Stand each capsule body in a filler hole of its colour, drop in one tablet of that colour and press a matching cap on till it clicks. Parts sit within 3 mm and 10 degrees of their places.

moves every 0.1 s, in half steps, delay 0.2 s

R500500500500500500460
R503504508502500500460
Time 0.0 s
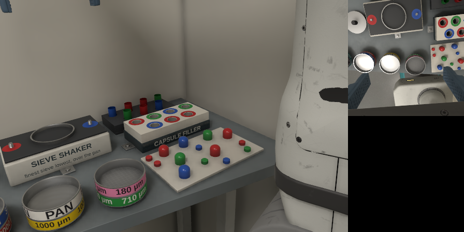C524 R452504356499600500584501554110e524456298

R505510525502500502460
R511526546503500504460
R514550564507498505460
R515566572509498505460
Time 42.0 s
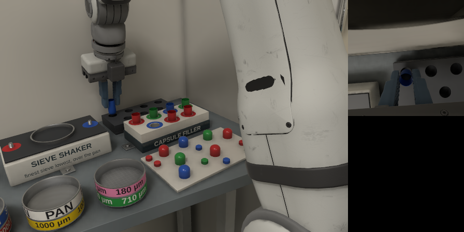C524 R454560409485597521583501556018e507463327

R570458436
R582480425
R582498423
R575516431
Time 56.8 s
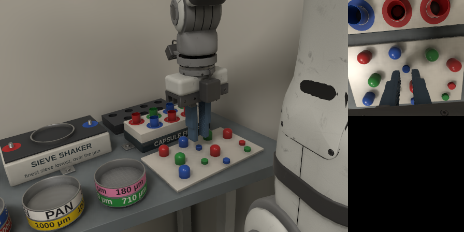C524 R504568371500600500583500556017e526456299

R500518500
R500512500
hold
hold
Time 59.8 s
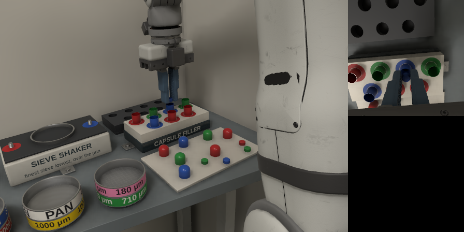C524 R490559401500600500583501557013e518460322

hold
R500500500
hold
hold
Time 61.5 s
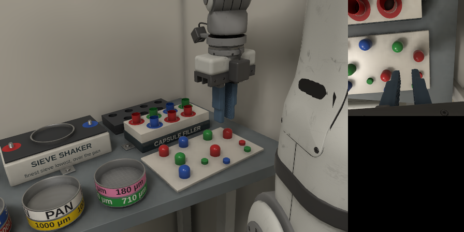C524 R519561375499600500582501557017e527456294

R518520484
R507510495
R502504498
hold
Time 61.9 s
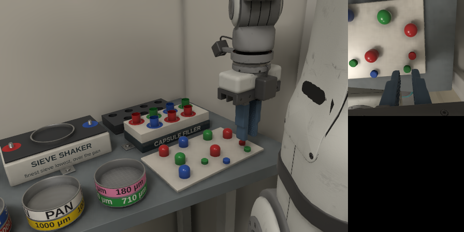C524 R527566368499600500583501556017e527456290

hold
R500510502
R502522502
R502528502
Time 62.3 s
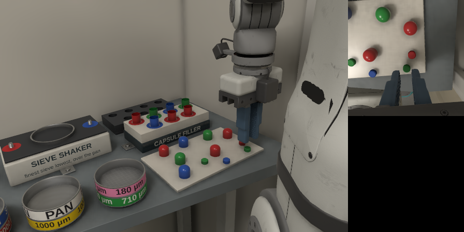C524 R527567368500600500583500556017e527456290

R500526502
R500520500
R500512500
hold
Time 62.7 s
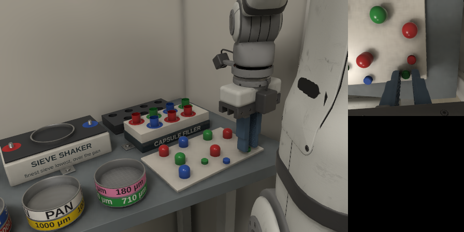C524 R527572368500600500583500556017e527456294

hold
R500500500500500500494
hold
hold
hold
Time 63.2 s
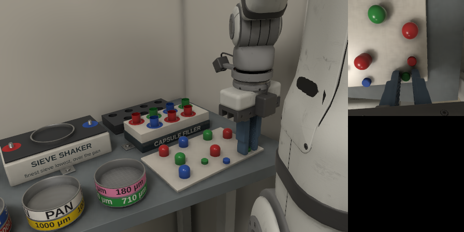C524 R528573368500600500583500556013e527456296

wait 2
R498482502
R493464509
R480450528
R466446548
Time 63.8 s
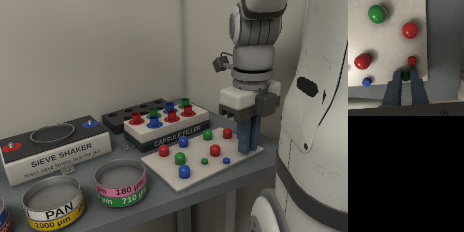C524 R527572368500600500583500556012e527456295

R454452565
R447460572
R442472576
R442478578
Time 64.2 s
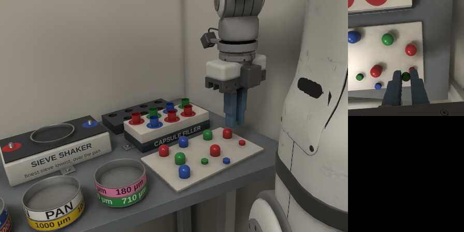C524 R519560379500600500582500557012e527456300

R442484580
R444490578
R449500568
R459506557
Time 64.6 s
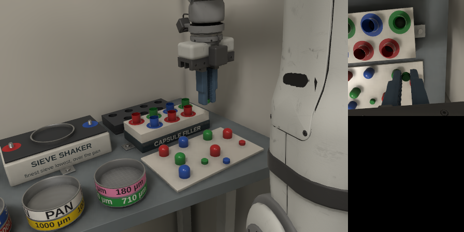C524 R507556396500600499582501557012e523458315

R473510537
R485512520
R493508507
R498504502
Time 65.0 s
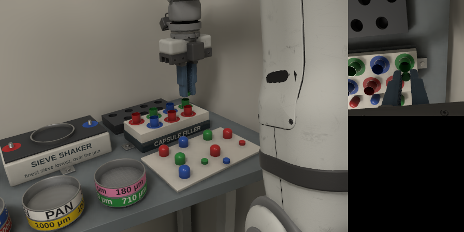C524 R499557406500600499582501557012e520461325

hold
R502500500502500500500
R500500500
hold
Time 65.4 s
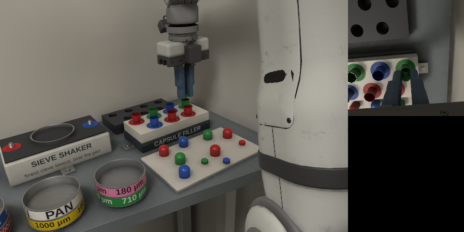C524 R499558407499600500582501557012e520461325

hold
hold
R500506500
R500510500500500500504
hold
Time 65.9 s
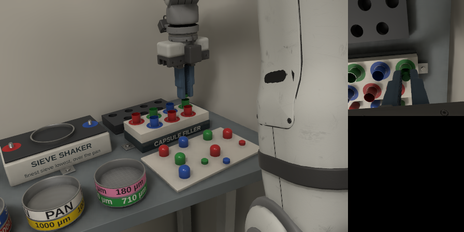C524 R499558407499600500582500557012e520461325

hold
hold
hold
hold
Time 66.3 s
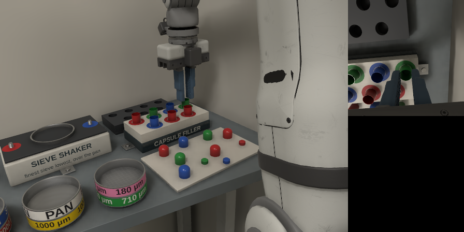C524 R499560407499600500582500557016e520461325

hold
R502486496
R509476489
R528478465
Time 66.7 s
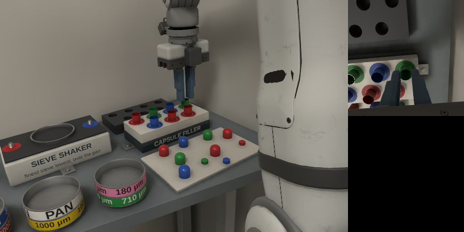C524 R499559407499600500582500557016e520461324

R547490443
R561502429
R566512421
R568522420498500500500
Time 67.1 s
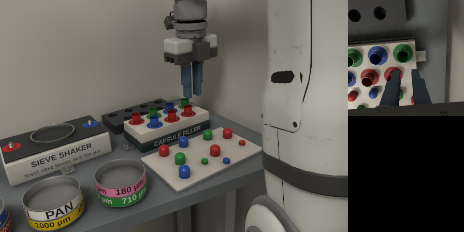C524 R504556400499600501582500557016e523459317

R566526419
R559530431
R547530441
R531528461
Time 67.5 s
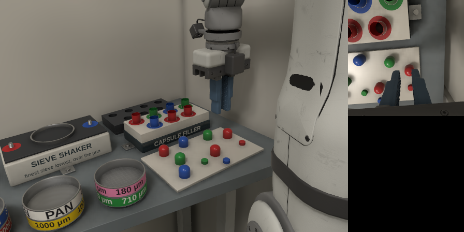C524 R520561382499600500583501557016e527456299

R517524480
R507514493
hold
hold
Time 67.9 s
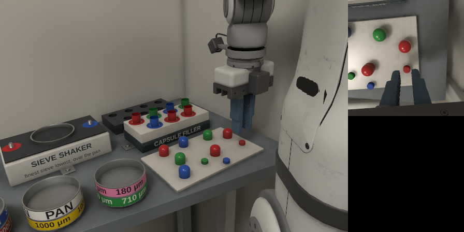C524 R526566374499600500583501556016e527456297

hold
R500510502
R500522500
R500528500
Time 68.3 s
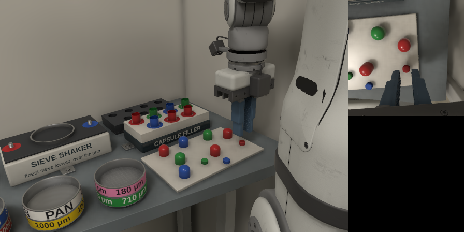C524 R526567374499600500583500556016e527456297

R500526500
R500520500
R500512500
R500504500
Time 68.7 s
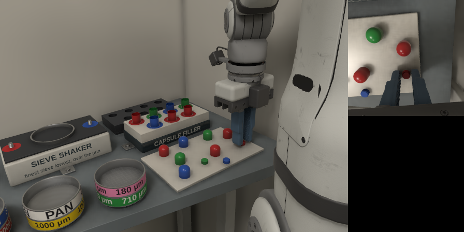C524 R526572374499600500583500556016e527456301

hold
R500500502500500500495
hold
hold
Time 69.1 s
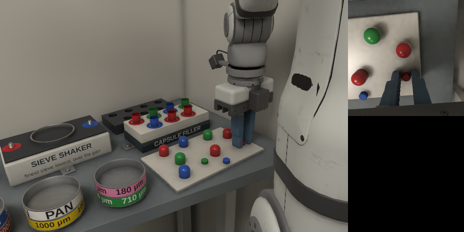C524 R526573374499600500583500556014e527456302

hold
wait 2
R496478503
R487456510
R465442526
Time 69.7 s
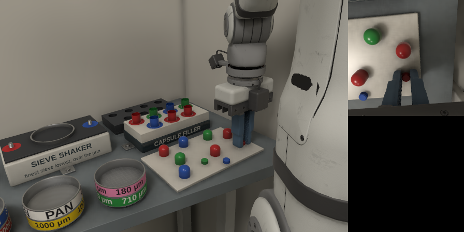C524 R526572375499600500583500556012e527456301

R444442546
R426450559
R420460565
R424474561
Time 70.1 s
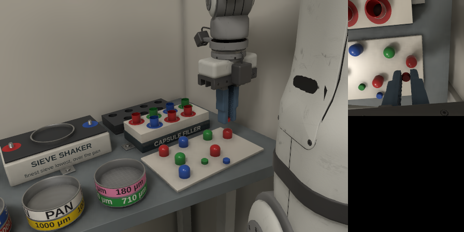C524 R517561382500600500583500556012e527456300

R433488554
R453502537
R473512521
R489510509
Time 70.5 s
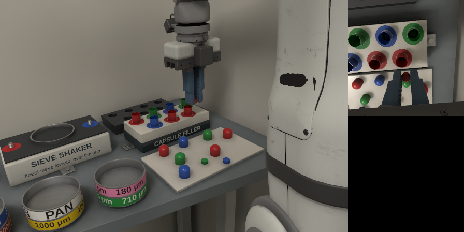C524 R502556394500600500582500557012e523458311

hold
hold
hold
hold
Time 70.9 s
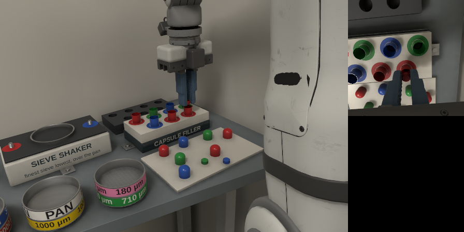C524 R500558396499600500582501557012e522458315

R502506500
R502510500500500500504
R500508500
hold
hold
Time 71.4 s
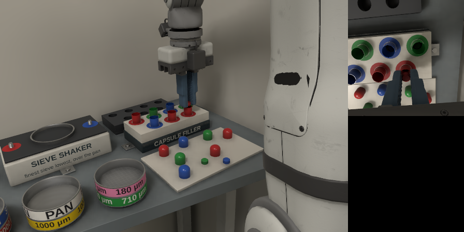C524 R500560396499600500582501557015e522458316

hold
hold
hold
hold
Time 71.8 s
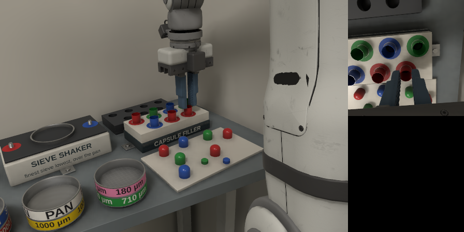C524 R500560396499600500582501557016e522458316

hold
R502486496
R505476489
R517478464
R526490437
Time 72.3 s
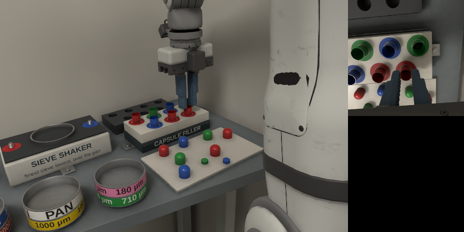C524 R500558395499600500582501557016e522458314

R535502416
R539512408
R542520406
R539526408500500500500
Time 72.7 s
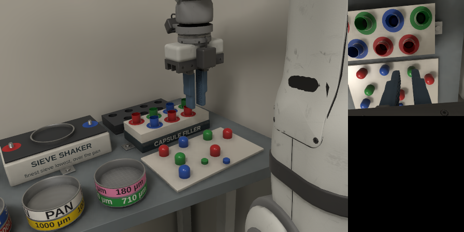C524 R506557381499600500582501557016e527456298

R534530420
R528532435
R517528460
R509522477
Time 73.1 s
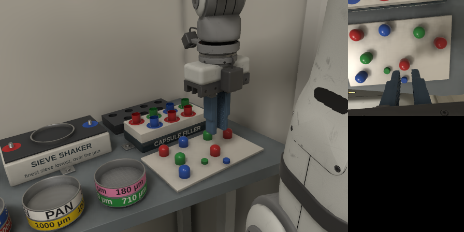C524 R513562365499600501583501557016e529457285

R505514493
R502504498
R500500500
hold
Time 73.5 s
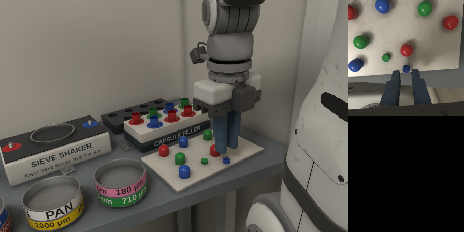C524 R516566359499600500583501556016e530457281

R500502500
R500510500
R500520500
R500526500
R500526500
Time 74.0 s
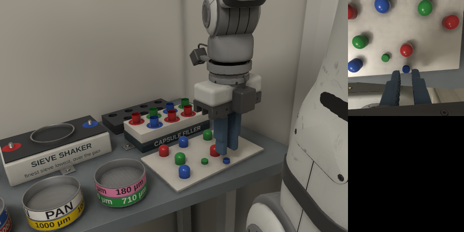C524 R516568358499600500583500556016e529457283

R500520500
R500512502
R500506500
hold
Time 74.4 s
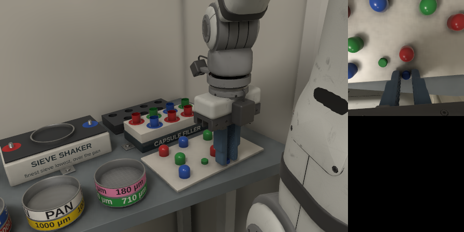C524 R516573359499600500583501556016e529456287

R500500500
R500500500500500500495
hold
hold
hold
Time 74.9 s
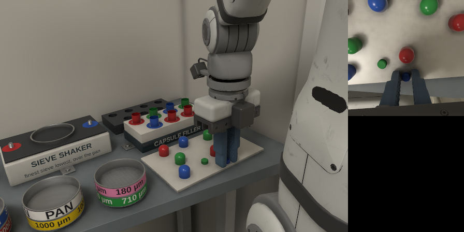C524 R516573359499600500583500556016e529456287

hold
hold
R498478502
R493456507
R474436519
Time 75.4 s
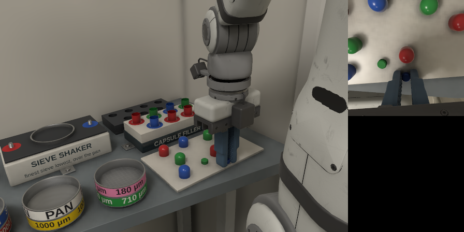C524 R516572359499600500583501556013e529457286

R451432534
R431442550
R421456557
R414474562
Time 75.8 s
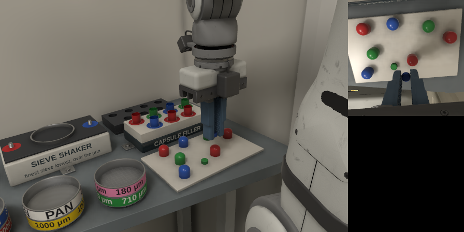C524 R506559365499600500582500557013e530457286

R414486562
R421500557
R432510548
R454516533
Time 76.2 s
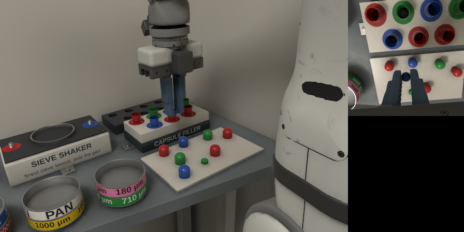C524 R491555377500600500582500557013e526456298

R475518519
R491512507
hold
hold
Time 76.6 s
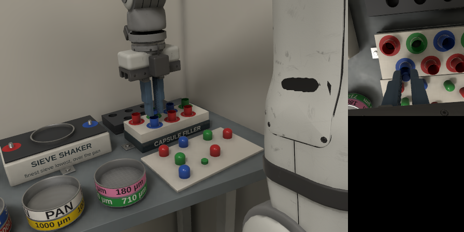C524 R482558383499600500582501557013e520457309

hold
R500504500
R500508500500500500504
R500508500
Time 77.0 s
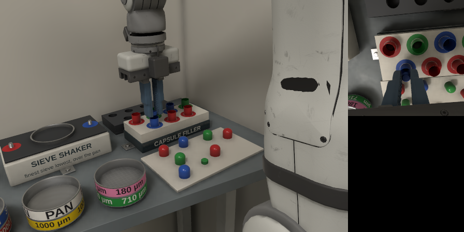C524 R482558383499600500582501557013e520457309

hold
hold
hold
hold
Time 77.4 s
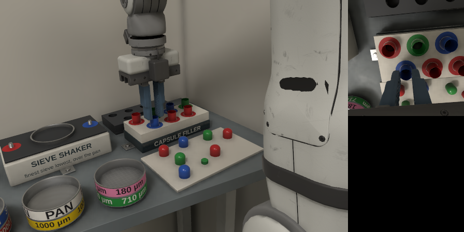C524 R482560383499600500582501557017e520457310

hold
hold
hold
hold
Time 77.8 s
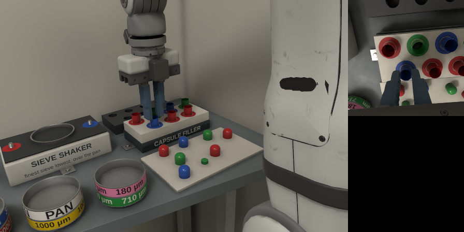C524 R482560383499600500582501557017e520457310

R504484497
R512474487
R534478466
R557496445
R571512428
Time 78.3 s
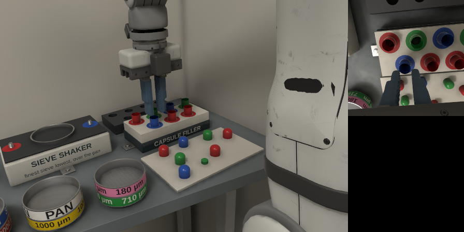C524 R484556381499600500582501557017e521457307

R576524425
R569534430
R560538441
R539534460
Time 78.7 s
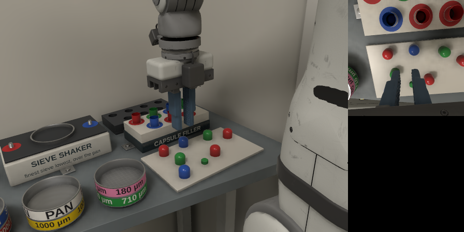C524 R499559366499600500582501557017e528456292

R521528480
R507516493
hold
R500500500
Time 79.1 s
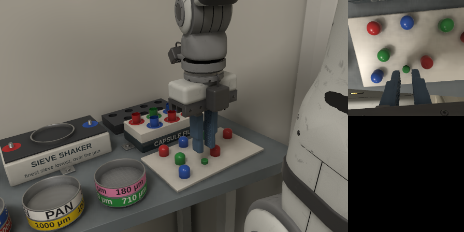C524 R506566359499600500583501556017e530457285

hold
hold
hold
R500510500
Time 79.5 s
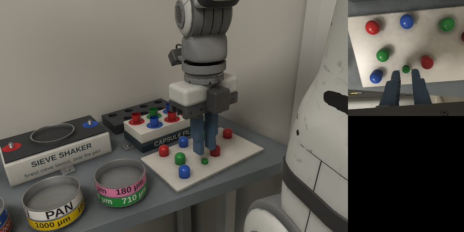C524 R506567359499600500583501556017e530457285

R500522500
R500528500
R500526500
R500518500
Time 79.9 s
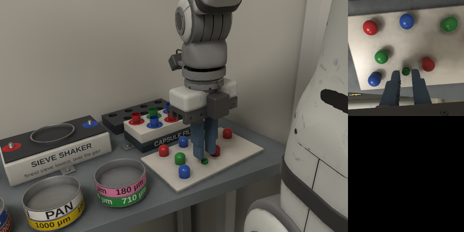C524 R506570359499600500583501556017e530456288

R500512500
hold
hold
hold
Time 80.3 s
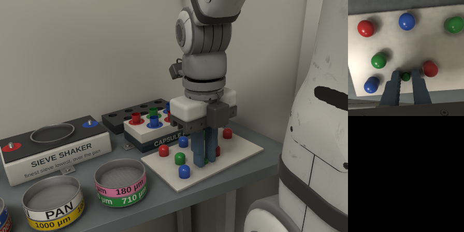C524 R506573359499600500583501556017e529456290

R500500500500500500494
hold
hold
hold
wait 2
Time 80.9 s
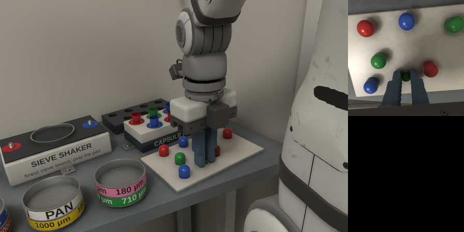C524 R506573359499600500583501556013e529456290

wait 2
R495480505
R490462513
R476450535
R458448559
R446454576500500500500
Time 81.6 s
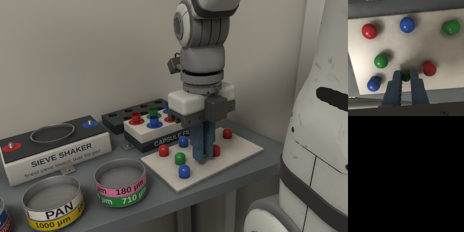C524 R504568361499600500583501556012e529456289

R442462580
R441470583
R441476585
R446486578
